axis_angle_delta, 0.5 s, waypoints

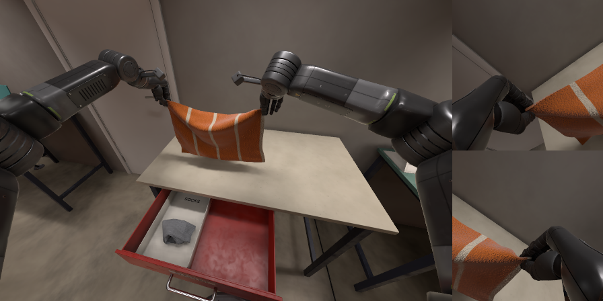R 623 -150 470, 25 -6 -97, 94 -22 26, 0, tips 15 45 124, 23 54 127, 6 45 123, -13 47 121, -28 49 109. L 716 239 469, 25 -5 -97, -94 22 -26, 0, tips 15 -42 123, 22 -51 126, 5 -41 122, -13 -47 122, -28 -49 109. Base. Camera 97 -1 712, 78 -1 -63, -2 -100 0

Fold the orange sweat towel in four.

right position: 0.1 0.1 0.0; rotation: 0.01 0.99 -0.10 0.5; thumb: 0.6 4.0 -2.6; index: -0.5 -2.8 -1.4; middle: 0.0 -0.5 -0.3; ring: 0.0 0.1 0.0; little: 0.0 0.1 0.0
left position: 0.0 0.0 0.0; rotation: -0.19 0.98 -0.05 0.3; thumb: 0.6 -3.6 -2.2; index: -0.4 2.6 -1.3; middle: 0.0 0.5 -0.3; ring: 0.0 0.0 0.0; little: 0.0 0.0 0.0
base: 0.0 0.0 0.0
